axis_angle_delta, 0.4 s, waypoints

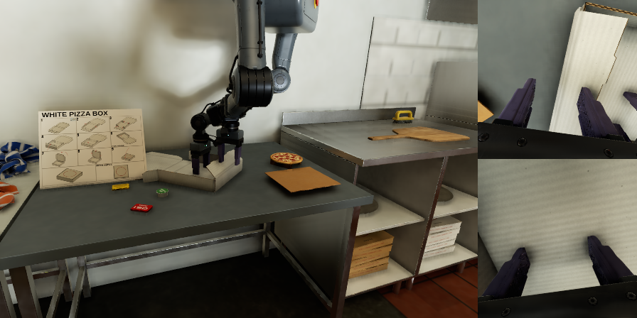R 332 -14 15, 0 0 -100, 0 100 0, 79. L 166 55 98, 1 0 -100, 100 0 1, 57. Base. Camera -278 1043 461, 36 -88 -31, -92 -39 2

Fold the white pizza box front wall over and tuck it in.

right position: -0.4 -0.1 -0.8; rotation: 0.25 0.01 -0.97 0.3; gripper: 8.0
left position: 1.1 0.1 -1.4; rotation: 0.19 -0.98 0.05 0.5; gripper: 5.8
base: 0.0 0.0 0.0
